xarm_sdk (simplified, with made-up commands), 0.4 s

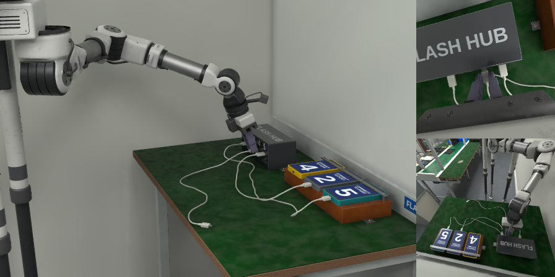R 789 291 796, 34 7 -94, 23 -97 1, 14. Base. Camera 479 -1587 1403, 9 95 -29, 99 -10 -2
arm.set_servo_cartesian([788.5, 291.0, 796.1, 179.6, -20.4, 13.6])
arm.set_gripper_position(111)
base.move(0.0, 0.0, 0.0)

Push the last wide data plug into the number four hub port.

arm.set_servo_cartesian([797.4, 293.3, 795.9, 179.9, -21.7, 13.4])
arm.set_gripper_position(2)
base.move(-0.1, 0.0, 0.0)
